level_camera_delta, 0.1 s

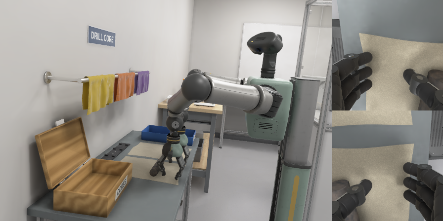R 91 500 1405, 0 100 1, 98 1 -21, 45, tips 0 -32 145, 23 31 147, 0 31 147, -23 31 147. L 58 505 1249, 1 100 0, -98 1 21, 45, tips 0 32 145, 23 -30 147, 0 -30 147, -23 -30 147. Base. Camera 534, 1 17 98, 100 -7 0

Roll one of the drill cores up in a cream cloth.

R501506499500500500501t500499500i500500500m500500500r500500500 L499508500500500500500t500500500i500500500m500500500r500500500 B500500500
